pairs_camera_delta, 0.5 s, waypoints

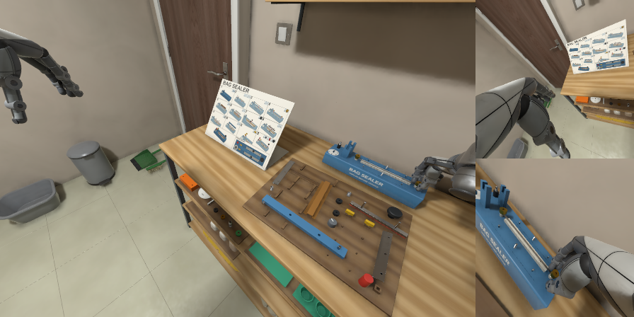R 629 87 647, 3 75 66, 47 -59 65, 27, tips 15 32 134, 25 69 135, 7 81 138, -11 43 71. L -374 -113 372, 0 77 64, -6 64 -76, 104, tips 9 10 133, 25 -112 135, 6 -113 135, -11 -113 131. Base. Camera 568, 0 -76 -65

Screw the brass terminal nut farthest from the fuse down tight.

R: position x=+0 y=+0 z=-2 rotation rx=+0.8 ry=-14.6 rz=-11.5 grip=-7 thumb thumb_x=+0 thumb_y=+0 thumb_z=+0 index index_x=+1 index_y=-2 index_z=-1 middle middle_x=+0 middle_y=-11 middle_z=-2 ring ring_x=+0 ring_y=+0 ring_z=+0 | L: position x=+0 y=+0 z=-1 rotation rx=+0.1 ry=+0.0 rz=+0.0 | base forward=+0 left=+0 turn_left=+0.0
